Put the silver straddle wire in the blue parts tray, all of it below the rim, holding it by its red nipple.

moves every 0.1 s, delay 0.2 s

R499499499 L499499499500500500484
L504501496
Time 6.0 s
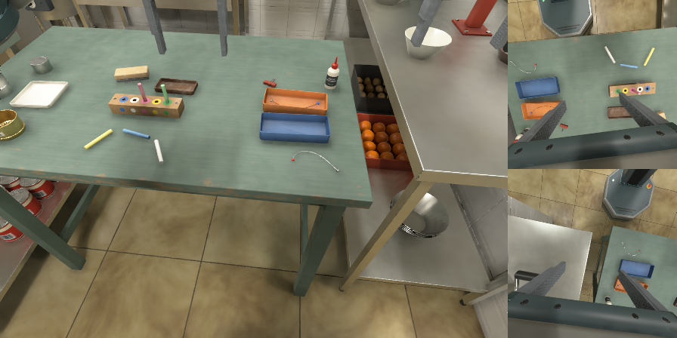C550 R589560374500600500400500505128e630506300 L465578401500600500400500505128e410529338

L511504491500500500470
L523508484
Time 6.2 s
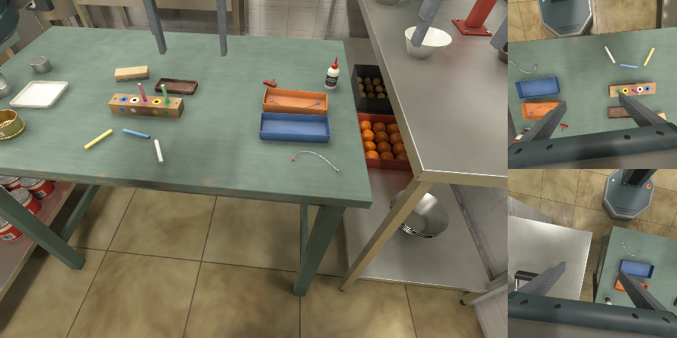C550 R589560374500600500400500505128e629506300 L465578401500600500400500505112e411529338

L535512477500500500484
L544516472500501500500
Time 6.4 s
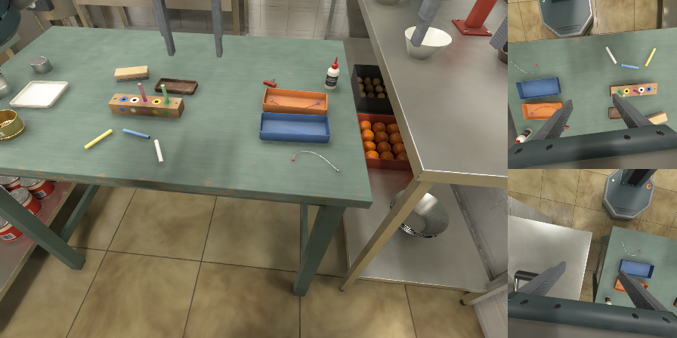C550 R588560374500600500400500505128e629506300 L468580399500600500400500505096e411530338

L550518469500501500485
L552519467
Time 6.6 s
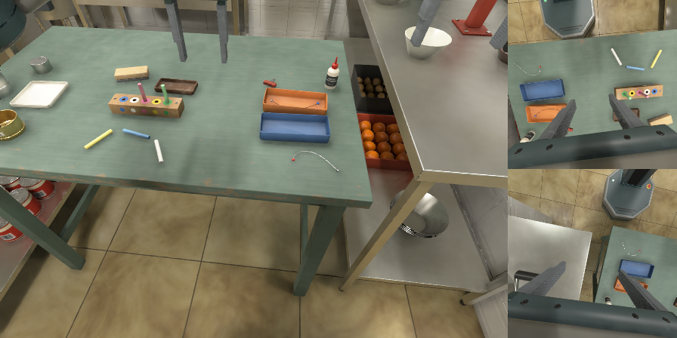C550 R589560374500600500400500505128e630506300 L475582395499600500400499505080e413531339

L553519466500501499484
L552521466
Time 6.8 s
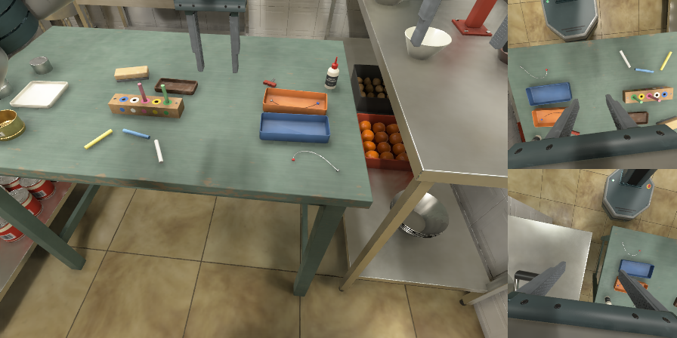C550 R588560374500600500400500505128e629506300 L483585391499600500400499505065e416533340

L552522467500501499484
L551524467
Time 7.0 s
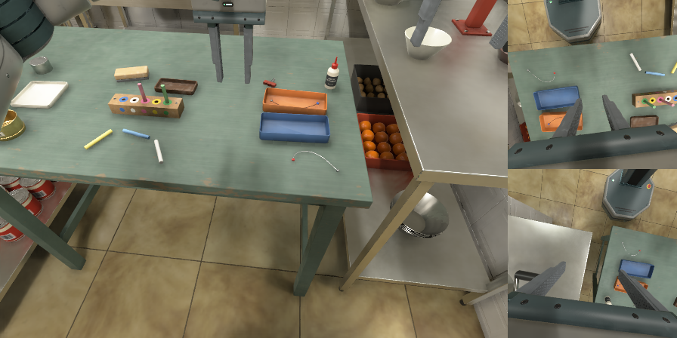C550 R588560374500600500400500505128e629506300 L492589385500600500400500506049e420534341

L550527468500500499484
L548530469
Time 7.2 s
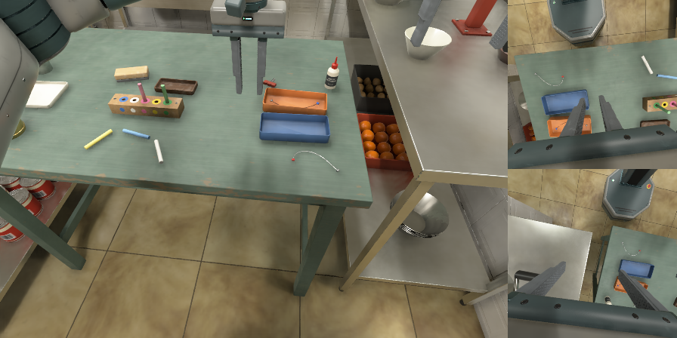C550 R588560374500600500400500505128e629506300 L501593380500600500400499506033e425536342

L545533471500500499500
L539534474
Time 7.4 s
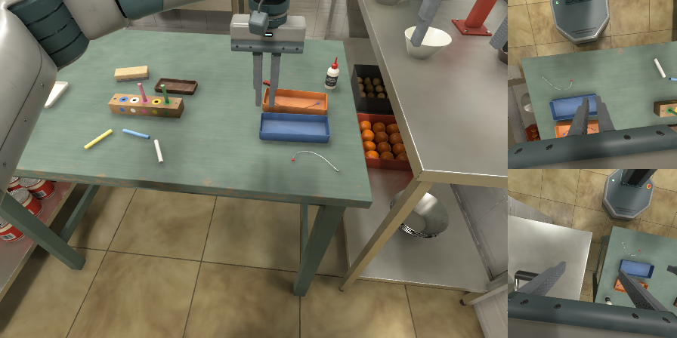C550 R588560374500600500400500505128e629506300 L509598375500600500400500506017e430539343

L532533479500501500500
L523528484
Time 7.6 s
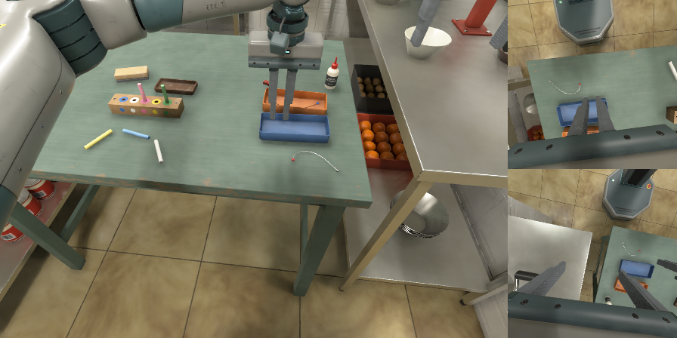C550 R588560374500600500400500505128e629506300 L516603371500600500400500506017e435542344

L515522489
L508513493
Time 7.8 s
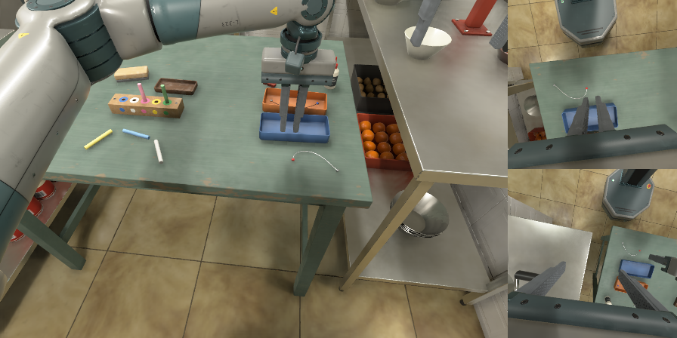C550 R588560374500600500400500505128e629506300 L521609368499600500400499507017e439545344

hold
L501502498
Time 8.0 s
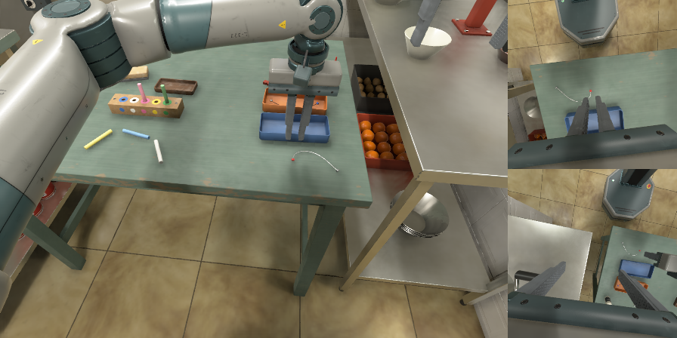C550 R588560374500600500400500505128e629506300 L522612367500600500400499507017e441547344

hold
hold
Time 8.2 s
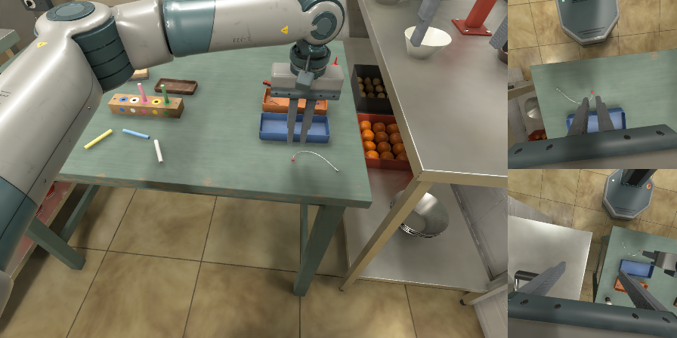C550 R588560374500600500400500505128e629506300 L523612367500600500400500507017e441547344

hold
hold
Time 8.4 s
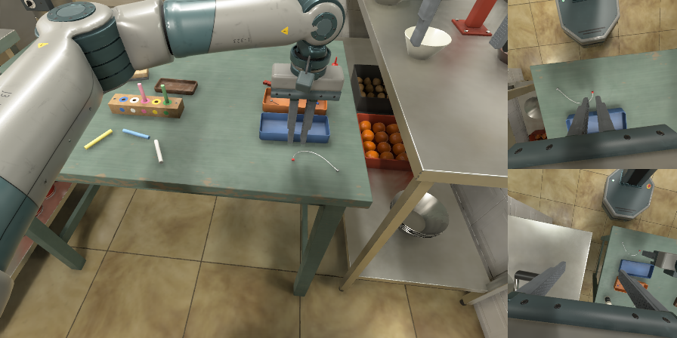C550 R588560374500600500400500505128e629506300 L523613367500600500400500507017e441547344

hold
L497498499
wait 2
L498498498
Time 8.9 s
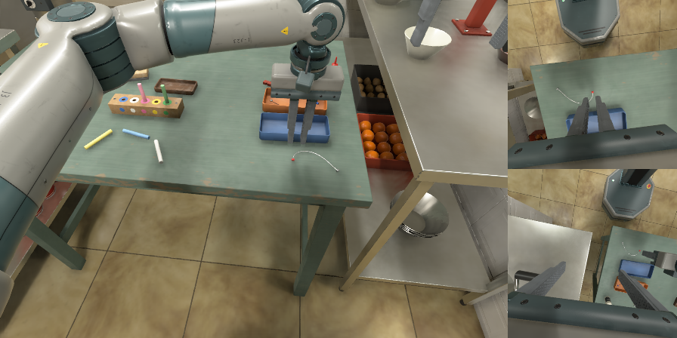C550 R588560374500600500400500505128e629506300 L523612367500600500400500507017e441547344

hold
hold
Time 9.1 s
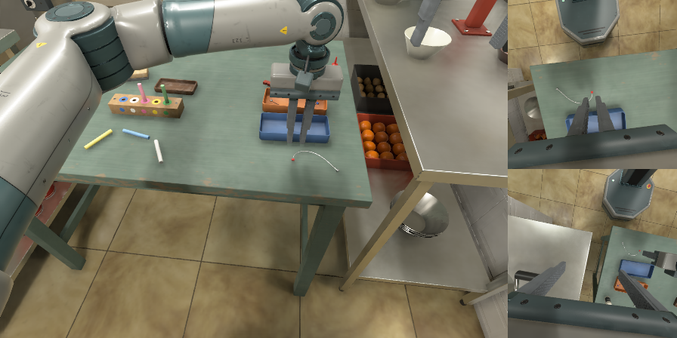C550 R588560374500600500400500505128e629506300 L523612367500600500400500507017e440547344

hold
L499507497
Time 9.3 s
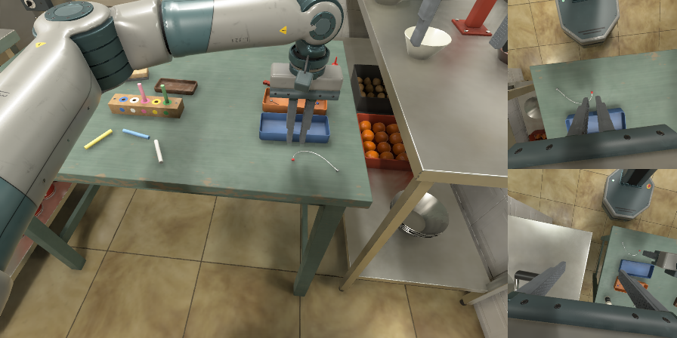C550 R588560374500600500400500505128e629506300 L523612366500600500400500507017e440547344

L499516494500501500500
L498526492
L498531492
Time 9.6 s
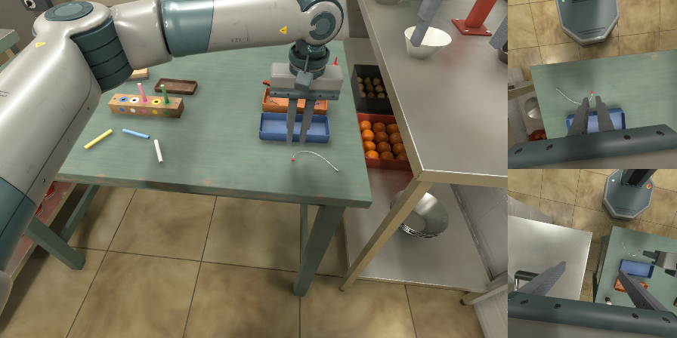C550 R588560374500600500400500505128e629506300 L523613366500600500400500507017e440548344

L498531493500501499500
L499528495
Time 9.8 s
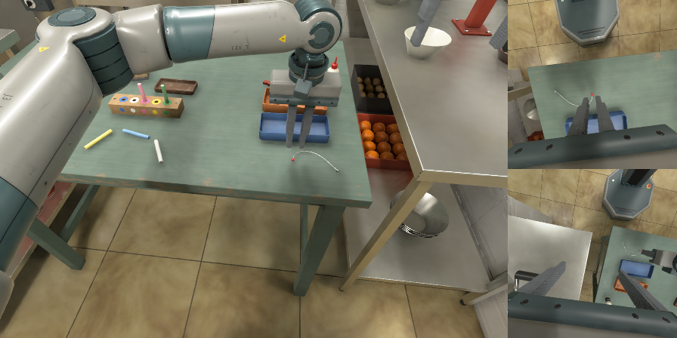C550 R588560374500600500400500505128e629506300 L522618365500600500400499508017e440551344

L499522497
L499516498
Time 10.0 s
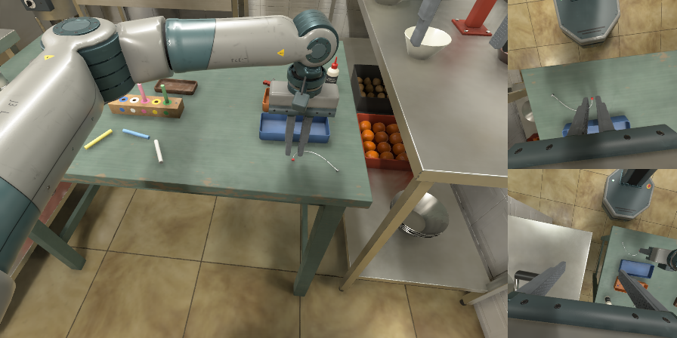C550 R588560374500600500400500505128e629506300 L522623364500600500400500508017e439554344

L499508499500500500500
hold
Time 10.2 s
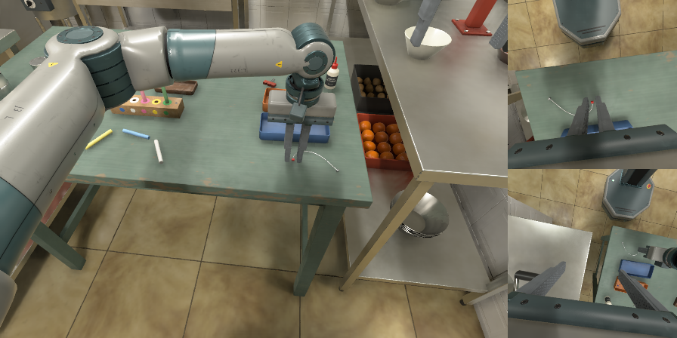C550 R588560374500600500400500505128e629506300 L522627364500600500400500508017e439556344

hold
hold
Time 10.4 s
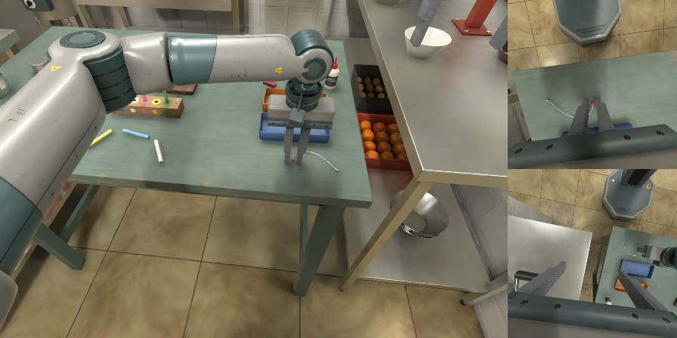C550 R588560374500600500400500505128e629506300 L522628364500600500400500508017e439557344

L499499499500500500490
hold
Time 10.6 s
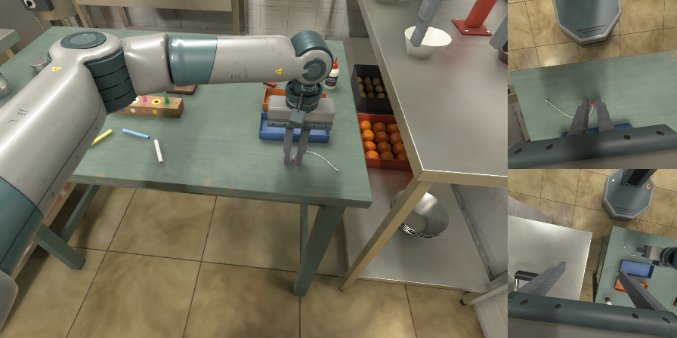C550 R588560374500600500400500505128e629506300 L522628364500600500400500508017e439557344

hold
hold
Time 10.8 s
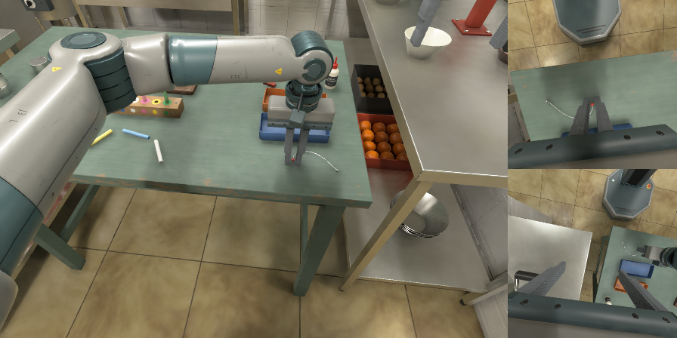C550 R588560374500600500400500505128e629506300 L522628364500600500400500508006e439557344

L499499499500500500497
hold
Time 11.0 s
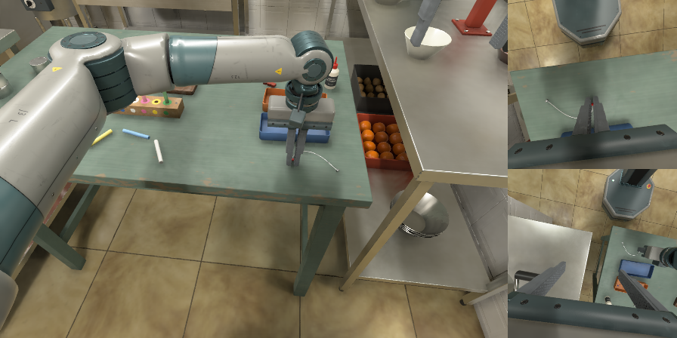C550 R588560374500600500400500505128e629506300 L522628364500600500400500508006e439557344

hold
L499494499500500500507
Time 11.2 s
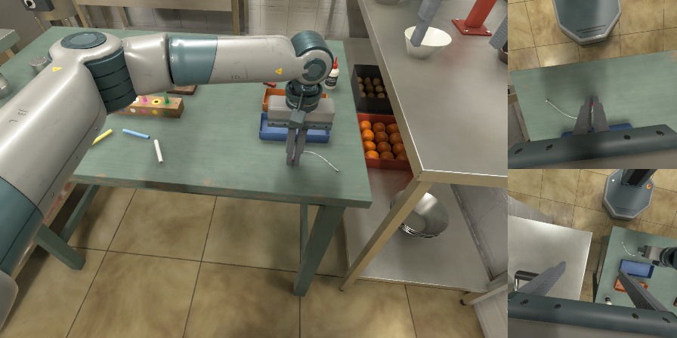C550 R588560374500600500400500505128e629506300 L522628364500600500400500508006e439557344

L499487500
L499477501
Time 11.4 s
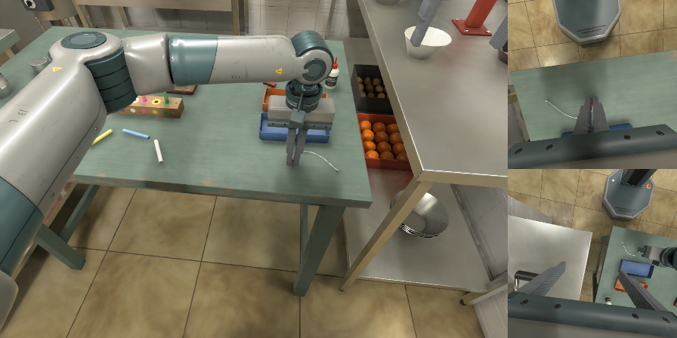C550 R588560374500600500400500505128e629506300 L522628364500600500400500508006e439557344

L498468502
L497457504500499500500
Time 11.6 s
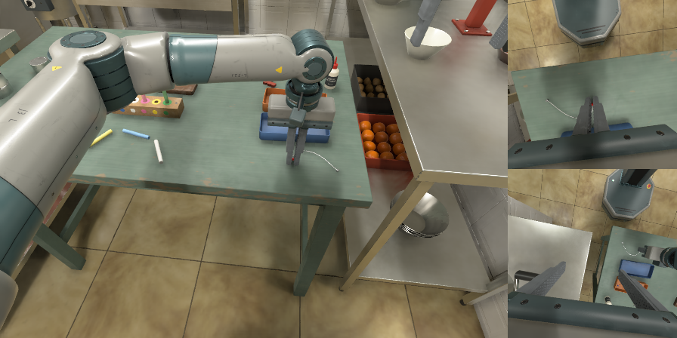C550 R588560374500600500400500505128e629506300 L522626364500600500400500508006e439555344

L496450508500498500500
L492450518500496500500
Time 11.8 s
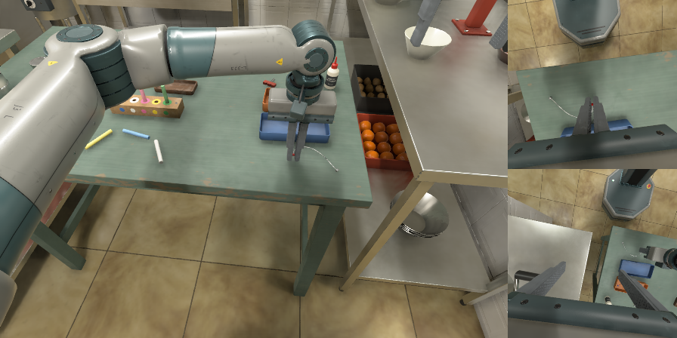C550 R588560374500600500400500505128e629506300 L522621364500600500400500508006e439551344

L489455528500494500500
L485467539500492500500
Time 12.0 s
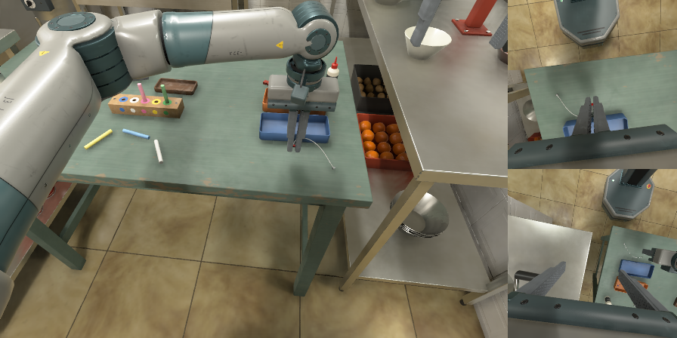C550 R588560374500600500400500505128e629506300 L522613366500600500400500507006e439547344

L484479544500491500500
L484490542501491500500
